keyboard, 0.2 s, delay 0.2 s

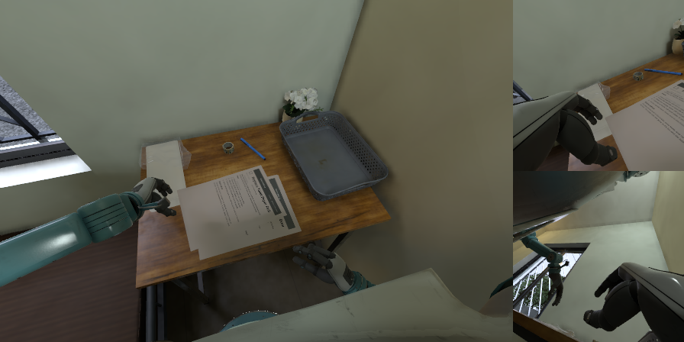R 105 585 171, -88 20 42, -10 -96 25, 17, tips 15 24 124, 15 69 125, 6 43 74. L -239 553 305, 30 94 15, 41 1 -91, 54, tips 15 -12 125, 21 -81 126, 4 -82 125. Camera 641, 0 80 60, 100 0 0

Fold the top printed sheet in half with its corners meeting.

R> d3 f6 s18 i3 q2 l4 L> d10 f13 s1 k3 e1 j7
